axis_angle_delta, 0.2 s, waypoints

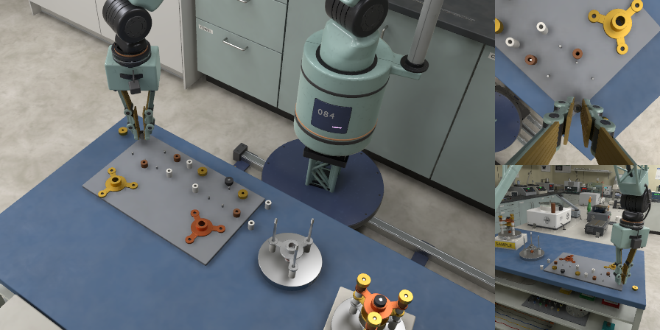R 610 -425 907, 0 0 -100, 36 -93 0, 14. Base. Camera 1555 172 1939, -65 -21 -73, -34 94 4

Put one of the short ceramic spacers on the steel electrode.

position: 1.2 2.3 2.8; gripper: 0.0
base: 0.0 0.0 0.0
